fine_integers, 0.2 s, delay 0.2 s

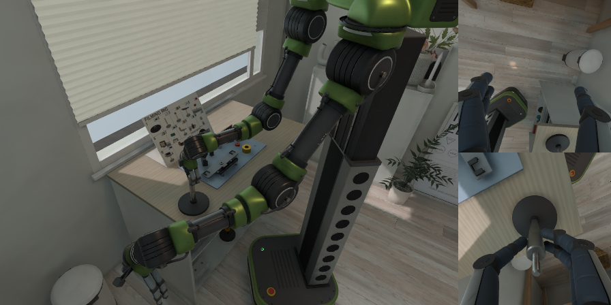R 546 -56 959, -2 0 -100, -50 87 1, 21, tips 0 -20 144, 12 18 146, -12 19 146. L 671 437 1020, 9 3 -100, 79 -61 6, 126, tips 0 75 145, 12 -74 147, -12 -74 147. Base. Camera 465 862 1803, -7 -79 -60, -100 9 1
54555,-5574,95909,8028,-30215,-59,2110,0,-1967,14442,1151,1827,14554,-1152,1879,14592,67052,43743,101976,27991,13865,1541,12610,0,7518,14543,1152,-7409,14653,-1152,-7409,14653,0,0,0

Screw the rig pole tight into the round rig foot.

54643,-5438,95861,21120,-23182,-105,1861,0,-1684,14446,1151,1627,14554,-1152,1677,14591,67087,43738,101976,27996,13869,1561,12610,0,7520,14542,1151,-7410,14652,-1152,-7410,14652,7,0,-1
